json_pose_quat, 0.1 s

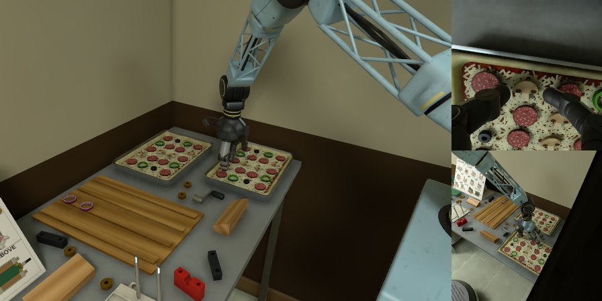R 769 -284 933, 1 -3 -100, 32 -95 3, 41, tips 0 -33 176, 30 117 163, 0 31 179, -30 118 163. Camera 175 573 1515, 51 -72 -46, -79 -61 8
{"arm": {"position": [0.769, -0.284, 0.933], "rotation": [0.017, 0.987, 0.162, 0.004], "gripper": 0.041, "thumb": [0.000, -0.033, 0.176], "index": [0.030, 0.117, 0.163], "middle": [0.000, 0.031, 0.179], "ring": [-0.030, 0.118, 0.163]}}

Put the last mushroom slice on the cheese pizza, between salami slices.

{"arm": {"position": [0.768, -0.285, 0.954], "gripper": 0.043, "thumb": [0.000, -0.035, 0.176], "index": [0.030, 0.124, 0.158], "middle": [0.000, 0.033, 0.179], "ring": [-0.030, 0.123, 0.159]}}
